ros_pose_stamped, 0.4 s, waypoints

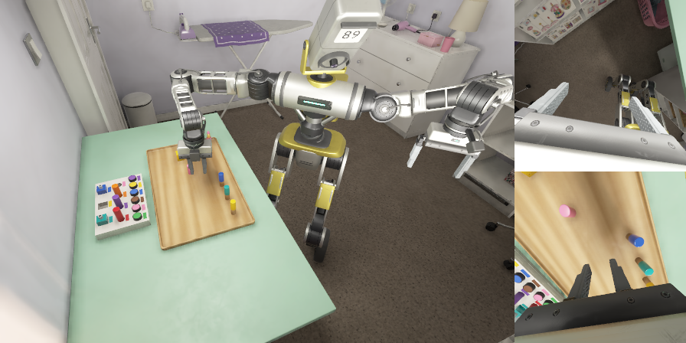R 351 -343 109, 1 -1 -100, -46 89 -1, 34. L 282 372 297, 0 0 -100, 0 -100 0, 110. Base. Camera 988 94 781, -71 -23 -67, -34 94 3
right_pose: {position: {x: 0.3513, y: -0.3432, z: 0.1089}, orientation: {x: -0.234, y: 0.972, z: -0.004, w: 0.002}}
right_gripper: {position: 0.0342}
left_pose: {position: {x: 0.2821, y: 0.3720, z: 0.2970}, orientation: {x: -1.000, y: 0.000, z: 0.000, w: 0.000}}
left_gripper: {position: 0.1100}
base: {forward: 0.0000, left: 0.0000, turn_left: 0.000}

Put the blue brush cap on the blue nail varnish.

right_pose: {position: {x: 0.2990, y: -0.2841, z: 0.0977}, orientation: {x: -0.234, y: 0.972, z: 0.000, w: 0.000}}
base: {forward: -0.0002, left: 0.0000, turn_left: 0.000}
